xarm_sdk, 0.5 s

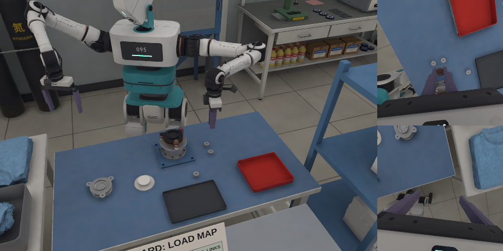R 395 -321 226, 0 0 -100, 0 -100 0, 128. L 360 363 175, 0 -1 -100, 97 25 0, 20. Base. Camera 1463 395 1068, -77 -10 -63, -13 99 0
right.set_servo_cartesian([394.7, -321.0, 226.4, -179.9, 0.0, 0.0])
right.set_gripper_position(850)
left.set_servo_cartesian([359.6, 363.5, 175.2, -179.8, 0.5, 104.2])
left.set_gripper_position(135)
base.move(0.0, 0.0, 0.0)

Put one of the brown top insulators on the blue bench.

right.set_servo_cartesian([394.7, -321.1, 226.2, -180.0, 0.0, 0.0])
left.set_servo_cartesian([352.1, 417.1, 76.1, -179.9, 0.1, 104.3])
left.set_gripper_position(0)
